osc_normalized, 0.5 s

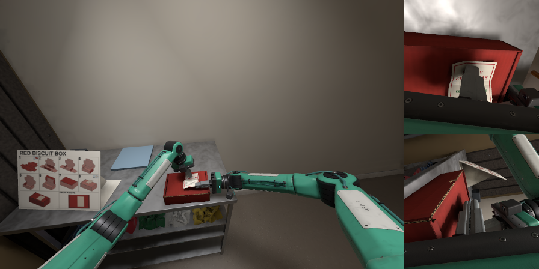R 593 -35 961, 2 100 -6, -1 6 100, 0. L 676 0 947, -1 -34 -94, -3 -94 34, 0. Base. Camera 142 -11 1541, 85 -9 -52, -11 -99 0

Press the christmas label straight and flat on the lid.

[-0.072, 0.013, 0.019, 0.003, -0.001, 0.011, 0.76, 0.000, 0.000, 0.000, 0.000, 0.000, 0.000, 1.00, 0.000, 0.000, 0.000]
